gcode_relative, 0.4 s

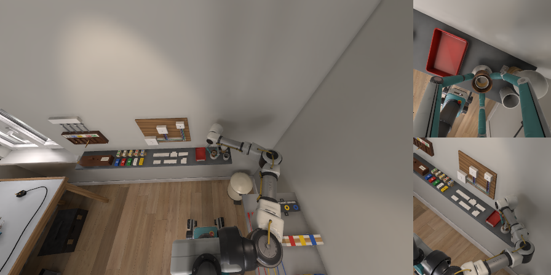R 636 -96 56, 0 1 -100, -11 -99 0, 44, tips 0 -28 199, 24 14 200, -25 14 200. Base. Camera 64 -10 1059, 59 -2 -81, -5 -100 0

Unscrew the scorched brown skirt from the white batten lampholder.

G91 G1 X0.8 Y-0.1 Z-0.2 A-0.5 B-0.3 C11.0 S25.9
M100 (thumb) 0.0 22.6 -8.0
M100 (index) -27.8 -14.9 -11.8
M100 (middle) 27.4 -16.0 -11.4
